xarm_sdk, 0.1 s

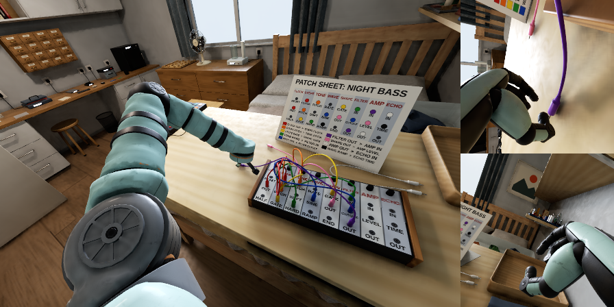R 545 -239 1097, 44 52 -73, 84 6 55, 13, tips 14 22 91, 14 57 91, 5 37 62. L 476 493 826, -16 44 -88, -94 -35 0, 12, tips 15 -22 91, 14 -57 92, 5 -36 62. Base. Head 50 34. Camera 144 68 1331, 43 64 -64, 75 -64 -14
right.set_servo_cartesian([545.2, -238.9, 1097.3, 143.1, -24.2, 110.9])
right.set_gripper_position(134)
right.move_thumb(14.2, 21.7, 90.7)
right.move_index(14.2, 57.3, 91.3)
right.move_middle(5.2, 36.8, 62.2)
left.set_servo_cartesian([476.4, 493.2, 826.5, -179.9, 28.0, -69.6])
left.set_gripper_position(125)
left.move_thumb(14.6, -22.1, 90.5)
left.move_index(14.4, -56.8, 91.7)
left.move_middle(5.4, -36.2, 62.1)
base.move(0.0, 0.0, 0.0)
head.move(49.8, 33.6)

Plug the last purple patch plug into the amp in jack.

right.set_servo_cartesian([545.2, -238.8, 1097.4, 143.1, -24.3, 110.9])
right.set_gripper_position(136)
right.move_thumb(13.9, 21.5, 90.0)
right.move_index(13.9, 57.1, 91.2)
right.move_middle(5.2, 36.9, 62.4)
left.set_servo_cartesian([475.5, 492.3, 818.8, -179.9, 26.9, -71.1])
left.set_gripper_position(130)
left.move_thumb(14.8, -22.0, 90.4)
left.move_index(14.6, -56.6, 91.7)
left.move_middle(5.4, -36.3, 62.2)
